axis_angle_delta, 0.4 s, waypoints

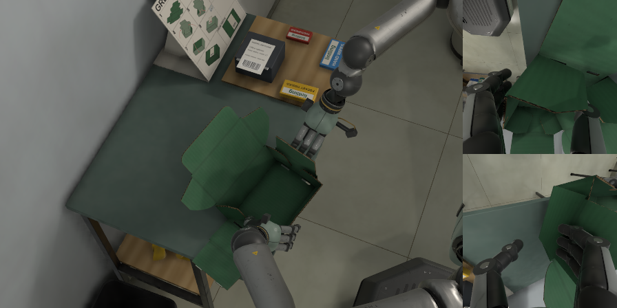R 528 -121 915, 28 37 -89, -3 93 37, 56, tips 0 -38 144, 23 38 147, 0 37 146, -23 35 146. L 531 100 840, -1 -58 -81, 100 -1 -1, 96, tips 0 57 151, 23 -55 149, 0 -56 149, -23 -62 150. Base. Camera 284 731 2371, 24 -45 -86, -92 -40 -5

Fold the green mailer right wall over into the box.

right position: 0.0 0.2 -0.1; gripper: 5.6; thumb: 0.0 0.0 0.0; index: 0.0 -0.2 0.0; middle: 0.0 -0.1 0.0; ring: 0.0 0.1 0.0
left position: 0.0 -0.1 -0.1; rotation: 0.70 -0.62 -0.35 0.1; gripper: 11.8; thumb: 0.0 1.2 -0.6; index: 0.0 -1.2 -0.2; middle: 0.0 -1.1 -0.3; ring: 0.0 -0.5 -0.3
base: 0.0 0.0 0.0
